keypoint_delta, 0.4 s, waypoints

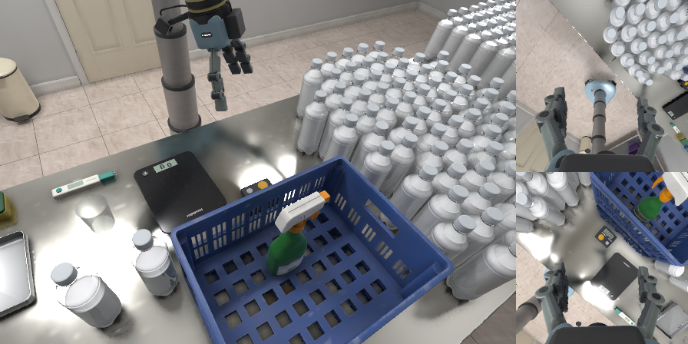R -26 339 490, 26 96 -6, -24 1 -97, 104. L 307 206 998, 0 100 0, -24 0 -97, 104. Camera 640, 5 76 65, 100 -6 0

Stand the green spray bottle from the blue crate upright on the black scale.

R511466425561473484561471484 L500500500
